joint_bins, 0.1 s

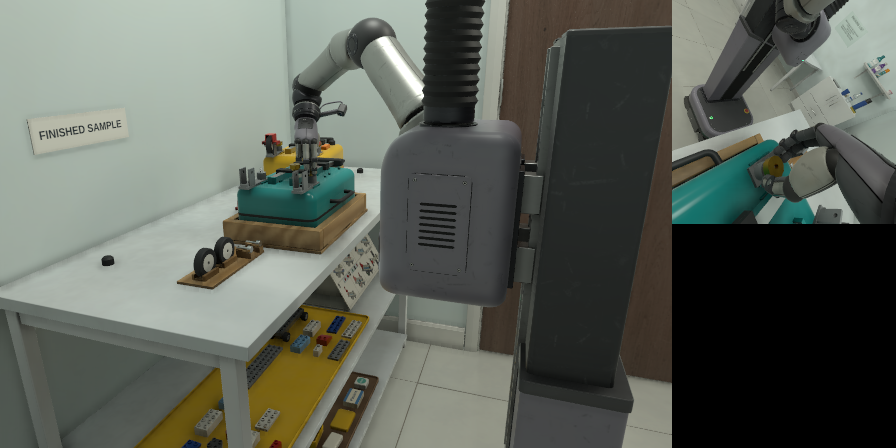R joints 143 28 -32 67 18 -100 -152, 405 -403 927, 1 0 -100, -32 95 0, 27, tips 12 19 104, 20 58 105, 5 59 105, -8 34 55. Torso joints 638. Base. Camera -30 613 1153, 33 -89 -31, -94 -34 -1

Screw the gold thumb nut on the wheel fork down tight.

128 131 134 127 121 127 128 71 128 128 128 128 128 128 128 128 128 128 128 128 128 128 128 128
